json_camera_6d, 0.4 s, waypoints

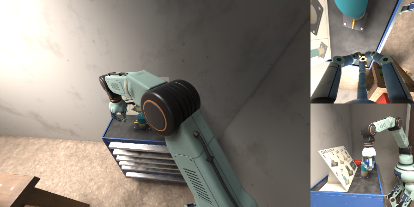R -201 94 630, 0 76 65, -34 61 -72, 12, tips 0 -13 147, 14 8 147, -12 7 146. Base. Camera 589, 0 -76 -65
{"arm": {"position": [-0.201, 0.094, 0.630], "rotation": [0.940, 0.218, -0.261, -0.340, 0.608, -0.717], "gripper": 0.012, "thumb": [0.000, -0.013, 0.147], "index": [0.014, 0.008, 0.147], "middle": [-0.012, 0.007, 0.146]}, "base": [0.000, 0.000, 0.000]}

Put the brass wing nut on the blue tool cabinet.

{"arm": {"position": [-0.229, 0.163, 0.677], "rotation": [0.950, 0.202, -0.236, -0.311, 0.614, -0.726], "gripper": 0.000, "thumb": [0.000, -0.005, 0.143], "index": [0.001, 0.000, 0.140], "middle": [0.001, 0.003, 0.140]}, "base": [0.000, 0.000, 0.000]}
